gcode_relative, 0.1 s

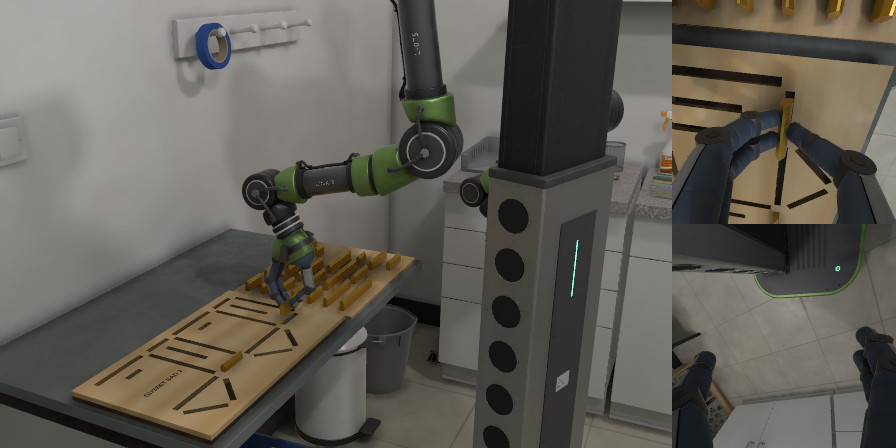R 71 -221 804, -28 0 -96, 96 0 -28, 126, tips 0 -75 146, 12 74 147, -12 74 147. L 262 326 862, 10 4 -99, -93 -35 -10, 4, tips 0 10 144, 12 -11 146, -12 -11 146. Base. Camera -803 1182 1484, 69 -64 -32, -68 -73 -1

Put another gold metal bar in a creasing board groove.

T2 G91 G1 X0.2 Y-0.9 Z-3.1 A0.1 B-0.5 C0.5 S0.0
T2 M100 (index) 0.0 1.6 -1.6
